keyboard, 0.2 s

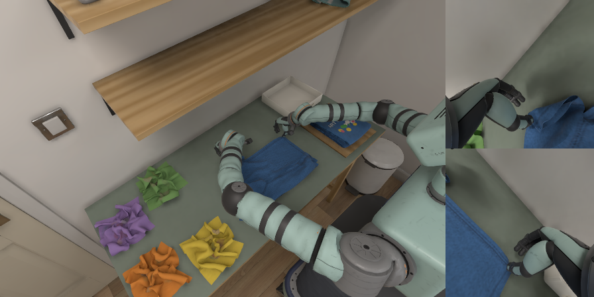R 209 899 790, 1 100 -2, -62 2 78, 24, tips 12 21 105, 18 57 105, 4 58 106. L -54 890 663, 4 100 -6, 62 -7 -78, 28, tips 13 -19 104, 18 -60 106, 3 -60 105. Base. Camera 1720, -5 78 62, 100 7 0

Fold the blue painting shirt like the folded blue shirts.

R> d1 f13 w1 L> f15
